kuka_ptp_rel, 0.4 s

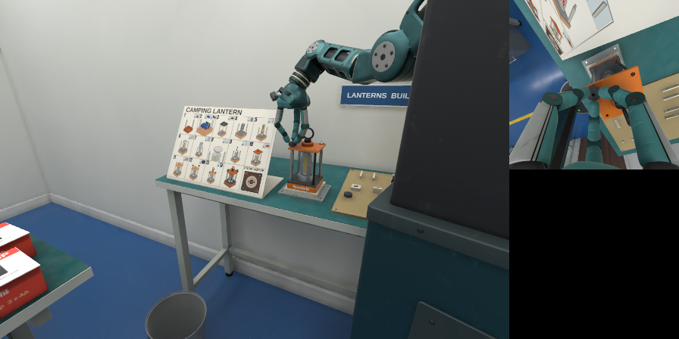R joints -66 36 66 38 -90 109, 222 496 184, 0 0 -100, 78 -62 0, 18, tips 0 -17 153, 15 8 152, -15 9 153. Torso joints 824. Base. Camera -408 41 370, 66 66 -35, 70 -72 -2

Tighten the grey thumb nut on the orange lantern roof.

PTP_REL {A1 -0.12, A2 0.43, A3 -1.04, A4 -0.04, A5 0.30, A6 -0.33}
GRIP(17.0)
